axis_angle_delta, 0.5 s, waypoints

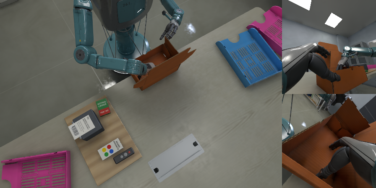R 530 -137 771, 1 -7 -100, 3 100 -7, 96, tips 15 -12 123, 21 104 125, 4 106 125. L 419 57 857, 31 -91 -28, -58 6 -81, 80, tips 15 0 125, 21 -95 126, 4 -94 125. Base. Camera 902 -425 1744, -28 18 -94, 55 84 0

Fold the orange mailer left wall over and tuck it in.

right position: -0.1 -0.3 -1.0; rotation: -0.91 0.36 -0.21 2.5; thumb: 0.0 0.0 0.0; index: 0.0 0.2 -0.1; middle: 0.0 -0.5 0.2
left position: 2.8 -4.4 -1.1; rotation: 0.91 0.42 -0.09 11.6; gripper: 7.8; thumb: 0.0 0.0 0.0; index: 0.0 0.3 0.0; middle: 0.0 0.0 0.0
base: 0.0 0.0 0.0
